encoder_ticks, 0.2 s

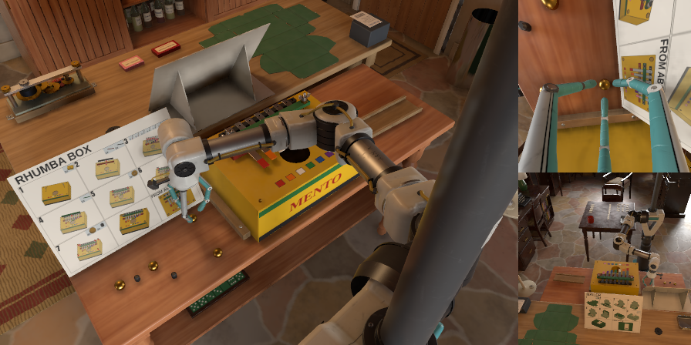R joints 84 27 -89 94 80 -87 109, 628 -65 797, 0 0 -100, 74 -67 0, 38, tips 0 -25 199, 22 13 200, -22 13 199. Torso joints 296. Base. Camera -12 245 1759, 49 -44 -76, -66 -75 0
3002,2360,1033,3118,2957,1063,3287,38,0,-25,199,22,13,200,-22,13,199,296,0,0,2048

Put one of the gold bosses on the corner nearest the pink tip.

2984,2356,1024,3109,2939,1080,3283,38,0,-25,199,22,13,199,-22,12,199,295,0,0,2048
